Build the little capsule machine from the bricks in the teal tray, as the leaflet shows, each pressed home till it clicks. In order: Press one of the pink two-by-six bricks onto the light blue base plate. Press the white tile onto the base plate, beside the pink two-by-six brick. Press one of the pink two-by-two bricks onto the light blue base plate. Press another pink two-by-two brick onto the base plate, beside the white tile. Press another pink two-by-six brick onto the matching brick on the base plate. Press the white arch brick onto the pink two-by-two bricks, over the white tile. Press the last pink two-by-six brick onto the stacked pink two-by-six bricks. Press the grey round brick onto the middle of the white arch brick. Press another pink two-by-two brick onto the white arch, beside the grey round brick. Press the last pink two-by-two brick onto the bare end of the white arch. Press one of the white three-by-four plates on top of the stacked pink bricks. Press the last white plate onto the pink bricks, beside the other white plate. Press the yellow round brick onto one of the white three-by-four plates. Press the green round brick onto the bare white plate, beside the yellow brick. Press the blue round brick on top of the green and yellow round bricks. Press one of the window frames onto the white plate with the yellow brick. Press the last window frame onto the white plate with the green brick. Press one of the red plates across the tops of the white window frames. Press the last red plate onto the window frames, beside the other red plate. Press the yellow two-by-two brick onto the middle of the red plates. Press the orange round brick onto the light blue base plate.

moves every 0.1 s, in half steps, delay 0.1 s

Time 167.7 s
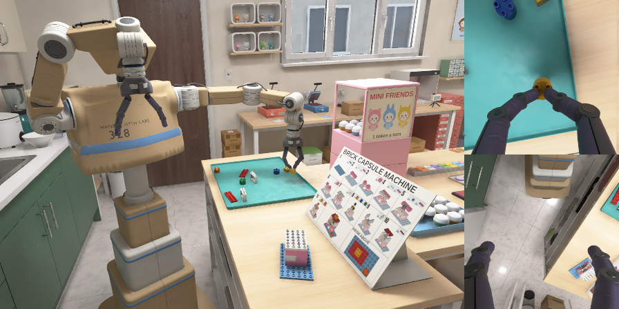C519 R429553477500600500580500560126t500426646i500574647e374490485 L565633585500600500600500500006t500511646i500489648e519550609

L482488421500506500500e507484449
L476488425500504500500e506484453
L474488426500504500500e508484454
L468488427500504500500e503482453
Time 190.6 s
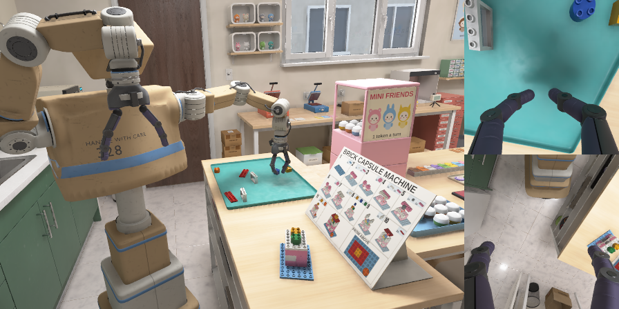C519 R441553424500600500580500560126t500426646i500574647e386490432 L551640594499600499587501550018t500518646i500482646e503546597

L499496621503486499500
L497496603503490499500
L497498574501494498500
L499496548501496498500
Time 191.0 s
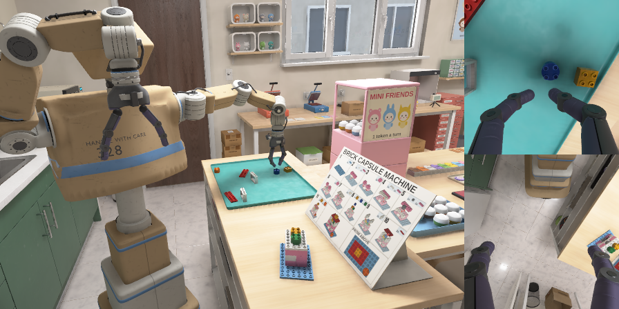C519 R441553424500600500580500560126t500426646i500574647e386490432 L551640615499600499583501556018t500518646i500482646e505546596

L497496525
L497496508
hold
hold
L496498499
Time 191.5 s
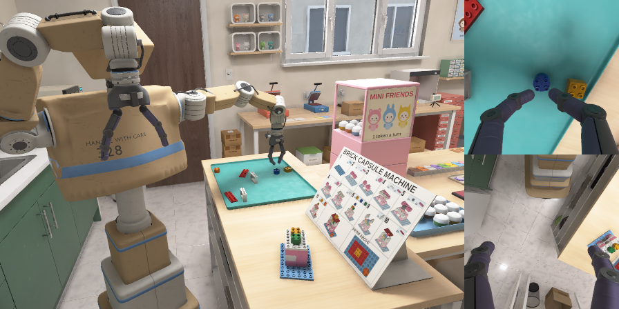C519 R441553424500600500580500560126t500426646i500574647e386490432 L551640620500600500582501557018t500518646i500482646e507547594

hold
L496500499
L497514498501498498500
L495526497
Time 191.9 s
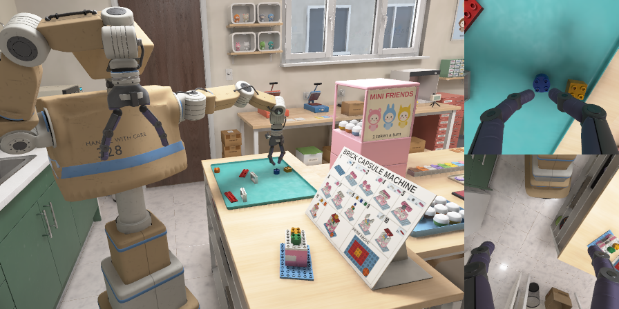C519 R441553424500600500580500560126t500426646i500574647e386490432 L551642620500600500581500558018t500518646i500482646e507548594

L495526497
L497520498t500494500i500505500
L497512498
L497506498t500494500i500505500
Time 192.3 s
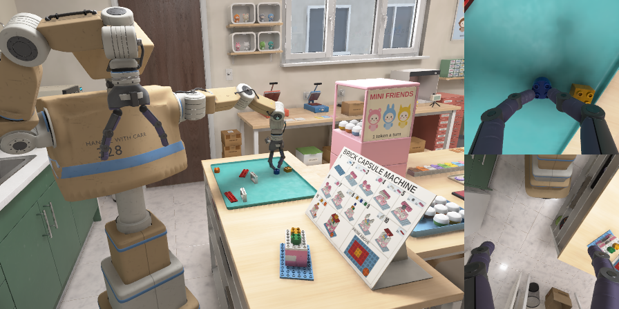C519 R441553424500600500580500560126t500426646i500574647e386490432 L551647620500600500581500558013t500515646i500484647e508550594

L496500499t500494500i500505500
Lt500495500i500505500
Lt500494500i500501500
Lt500495497i500507497
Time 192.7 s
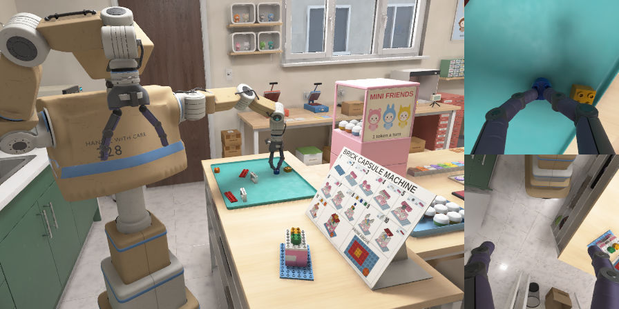C519 R440553424500600500580500560126t500426646i500574647e386490432 L551648620500600500581500558006t500510647i500487648e508551593

Lt500490494i500515493
Lt500485491i500523488
L496494499t500484492i500524488
L495482497
L493472485500498500500
L489474460500496500500t500485493i500523489
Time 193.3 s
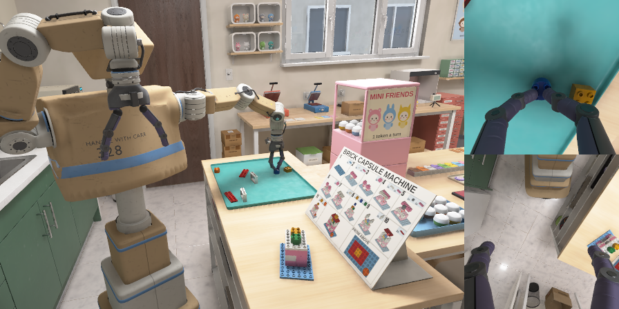C519 R441553424500600500580500560126t500426646i500574647e386490432 L551646619500600500581500558006t500510646i500487647e506549595

L485480438500496500500t500486493i500521490
L484488428500494500500t500486494i500520491e476502517
L485496424499492502500t500488495i500518492
L485500424497492501500t500487494i500520491
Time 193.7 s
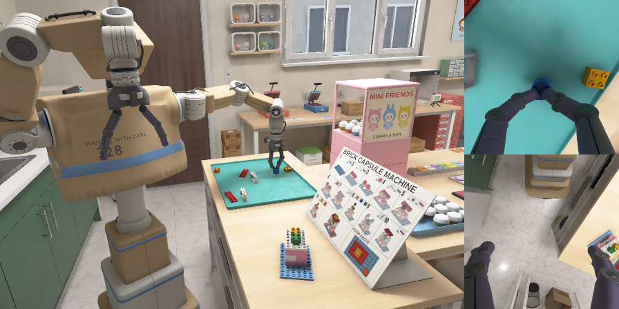C519 R440553424500600500580500560126t500426646i500574647e386490432 L549643606501600501579499562006t500510646i500487647e500548599

L483500423497492501500t500488495i500518492
L482498424499490502500t500488494i500519491
L482498421500490500500t500492497i500512495
L480498423498490499500
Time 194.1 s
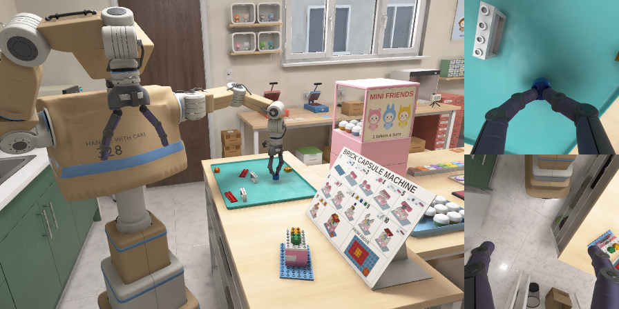C519 R441553424500600500580500560126t500426646i500574647e386490432 L546643591500600501575499566006t500510646i500487647e499549600

L479498422497490501500
L478498424499490502500
L476496422499488502500
L476494425499488502500
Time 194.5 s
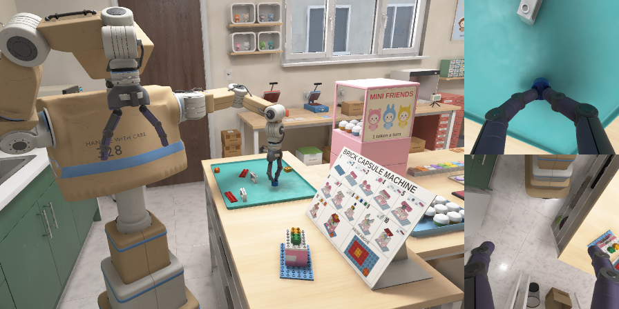C519 R441553424500600500580500560126t500426646i500574647e386490432 L543644573500600501569499572006t500510646i500487647e502550598

L476494422497488501500
L478494424498488499500t500492496i500513494
L479492425500488500500i500512495
L480488423499488502500t500491496i500515494
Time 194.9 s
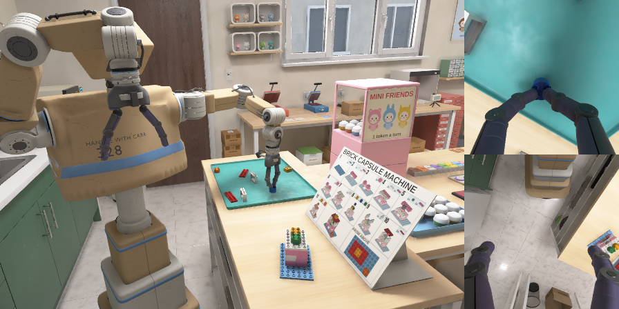C519 R441553424500600500580500560126t500426646i500574647e386490432 L538643556501600500562499578006t500510646i500487647e508550593

L482486424499488502500t500489495i500517492
L486486425499488502500t500491496i500515494
L489484424500488500500t500492497i500512495
L493482422498488499500
